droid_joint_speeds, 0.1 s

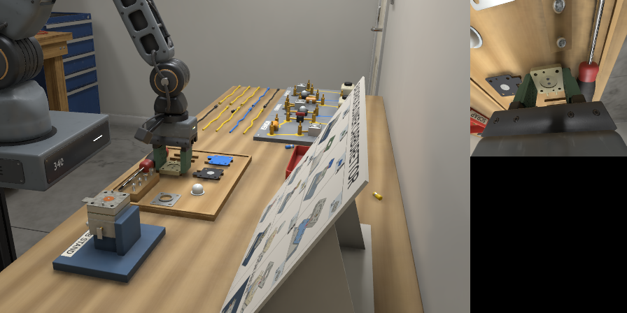R joints -6 27 129 0 25 99, 403 33 852, 0 0 -100, -100 6 0, 46. Torso joints 504. Base. Camera 707 -832 1221, -18 92 -36, 98 20 1

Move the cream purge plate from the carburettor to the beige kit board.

[-0.01, 0.00, 0.01, 0.00, -0.01, 0.01, 0.41, 0.000, 0.000, 0.000, 0.00]
